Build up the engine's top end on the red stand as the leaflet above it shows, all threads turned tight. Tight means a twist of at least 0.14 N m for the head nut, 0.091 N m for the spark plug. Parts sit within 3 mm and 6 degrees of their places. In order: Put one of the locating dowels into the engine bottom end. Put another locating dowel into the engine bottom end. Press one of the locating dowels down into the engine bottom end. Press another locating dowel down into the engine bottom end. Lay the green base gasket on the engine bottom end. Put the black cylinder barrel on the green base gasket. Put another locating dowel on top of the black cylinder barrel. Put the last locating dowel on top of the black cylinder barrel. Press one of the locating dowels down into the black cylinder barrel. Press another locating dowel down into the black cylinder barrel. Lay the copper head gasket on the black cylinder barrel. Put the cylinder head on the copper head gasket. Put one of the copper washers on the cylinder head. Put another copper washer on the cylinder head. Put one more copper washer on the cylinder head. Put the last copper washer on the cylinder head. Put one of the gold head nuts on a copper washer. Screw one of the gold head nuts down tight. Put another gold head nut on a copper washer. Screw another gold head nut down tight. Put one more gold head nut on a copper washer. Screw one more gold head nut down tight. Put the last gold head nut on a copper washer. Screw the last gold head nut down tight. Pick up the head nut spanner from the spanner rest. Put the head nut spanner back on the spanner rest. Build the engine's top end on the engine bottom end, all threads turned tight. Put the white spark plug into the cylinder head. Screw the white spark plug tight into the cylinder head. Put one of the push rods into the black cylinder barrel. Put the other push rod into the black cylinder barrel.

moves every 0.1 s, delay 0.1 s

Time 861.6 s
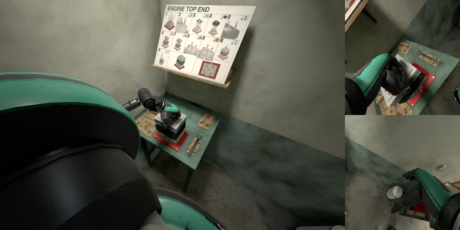C545 R644537223501600500568499573096t515488623i521606624m504606625r487607622l472604602e601550154 L498615349499600499416499446002t518466606i518442608m507456573r490460565l479461559e405575294 E543545

L501500500500526500500t500496498r500500498l500499498
L502500500500527500500t500495498i501507497m500500498
L502501500500525500500t499494497
L502501500500523500500t499493497i502508496
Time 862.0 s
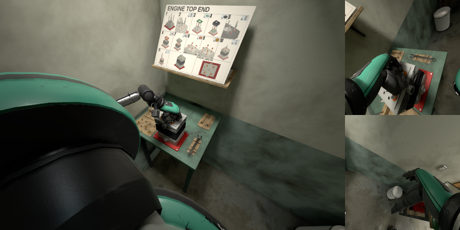C545 R644537223501600500568499573096t515488623i521606624m504606625r487607622l472604602e601550154 L498615349499600500403499477002t519467606i518442608m507456571r490460563l479460557e404570300 E543545

L502501499500522500500
L503501499500520500500t499492496i502509495m500500499r500499499l500500499
L503501499500518500500t499491495i501510494
L502501499500516500500
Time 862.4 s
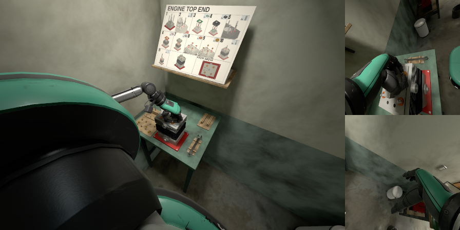C545 R644537223501600500568499573096t515488623i521606624m504606625r487607622l472604602e601550154 L499615349499600500400499508002t519467607i519442608m507456570r490459562l479460556e407566307 E543545

L502501499500515500500t499489494i502510494m500500499r499500499
L503501499500514500500
L502501499500513500500t499488494i502511493l500500499e506493512
L502501499500512500500
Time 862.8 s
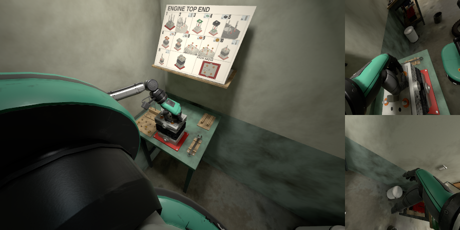C545 R644537223501600500568499573096t515488623i521606624m504606625r487607622l472604602e601550154 L499615348500600500405500530002t519467606i518443608m507456569r490459561l478460556e409564312 E543545

L502501499500510501500t499487493i502512493m500500499r500500499
L502501498500509500500
L502501498500509500500t499486492i501512492
L502501499500509500500t500485491
